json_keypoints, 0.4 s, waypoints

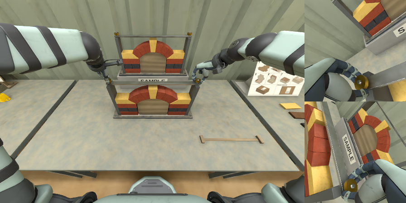R 563 -236 289, -1 -1 -100, 84 54 -1, 23, tips 12 21 104, 20 56 105, 5 58 105, -8 35 49. L 563 229 289, 0 0 -100, -90 -44 0, 23, tips 13 -22 105, 20 -59 106, 5 -55 106, -8 -35 49. Base. Head 0 48. Camera 133 -1 604, 67 0 -74, 0 -100 0
{"right": {"points": [563.4, -234.9, 409.0, 544.3, -247.2, 289.2, 580.8, -224.0, 288.8], "thumb": [12.4, 20.8, 104.3], "index": [20.3, 55.7, 105.5], "middle": [5.2, 57.6, 105.3], "ring": [-8.2, 35.2, 49.4]}, "left": {"points": [563.4, 229.1, 409.0, 543.8, 220.2, 289.0, 582.2, 238.7, 289.0], "thumb": [13.1, -21.6, 104.6], "index": [20.1, -58.6, 105.9], "middle": [5.1, -55.1, 105.6], "ring": [-8.5, -34.8, 49.5]}, "base": [0.0, 0.0, 0.000], "head": [-0.001, 0.836]}

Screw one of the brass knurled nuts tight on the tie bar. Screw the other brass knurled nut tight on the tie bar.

{"right": {"points": [564.2, -233.9, 409.7, 549.9, -230.7, 289.8, 576.5, -238.1, 289.6], "thumb": [14.4, 27.3, 103.3], "index": [19.1, 52.4, 104.3], "middle": [4.9, 53.4, 104.0], "ring": [-8.2, 35.3, 49.6]}, "left": {"points": [564.0, 229.4, 407.9, 544.7, 236.5, 288.0, 582.6, 221.9, 287.9], "thumb": [12.1, -22.0, 104.1], "index": [19.9, -56.4, 105.4], "middle": [4.6, -54.0, 105.3], "ring": [-8.5, -33.7, 52.8]}, "base": [-0.2, -0.1, 0.000]}
